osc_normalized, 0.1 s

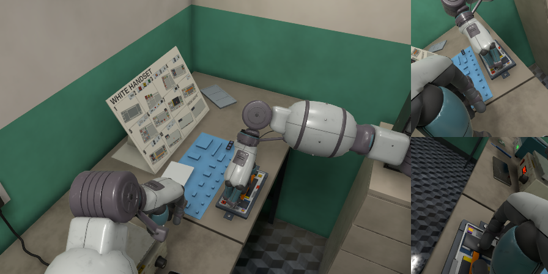R 570 -445 12, -1 0 -100, 8 100 0, 8, tips 24 38 134, 27 77 134, 9 54 92. L 641 -189 154, 0 0 -100, -2 100 0, 30, tips 21 -33 153, 30 -83 155, 6 -83 154. Base. Camera 368 144 786, 35 -66 -66, -88 -47 0

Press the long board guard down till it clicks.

[-0.002, 0.000, -0.022, 0.000, 0.000, 0.000, 0.86, 0.000, 0.000, 0.000, -0.005, 0.011, 0.002, 0.000, 0.000, 0.000, 0.000, 0.000, 0.000, 0.000, 0.000, 0.000, 0.49, 0.000, 0.000, 0.000, 0.000, 0.000, 0.000, 0.000, 0.000, 0.000, 0.000, 0.000, 0.000]
